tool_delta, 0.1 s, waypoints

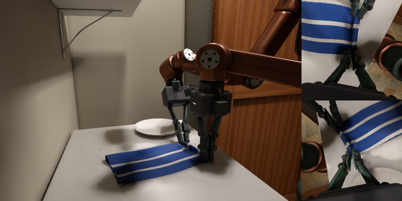R 106 266 626, 10 87 -49, -98 0 -20, 8. L 155 268 514, -2 100 3, 96 1 30, 6. Camera 290, 0 21 98, 100 2 0

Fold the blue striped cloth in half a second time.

R496499504500500500499 L498501505500500499501
